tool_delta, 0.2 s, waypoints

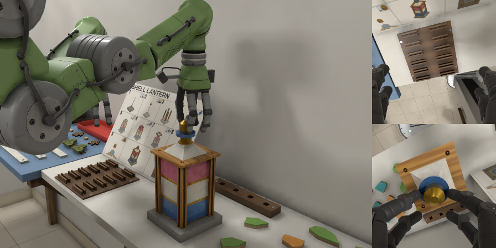R 19 288 905, 0 100 0, -33 0 94, 38, tips 19 -27 147, 18 27 147, -18 26 147, -18 -27 147. L -276 338 1139, 0 100 0, 46 0 -89, 126, tips 18 74 147, 18 -74 147, -18 -74 147, -18 74 147. Base. Camera 561, 0 30 95, 100 -1 0

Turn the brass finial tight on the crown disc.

R505515500499499401501t500499500i500500500m500500500r500500500 L500501500 B500500500
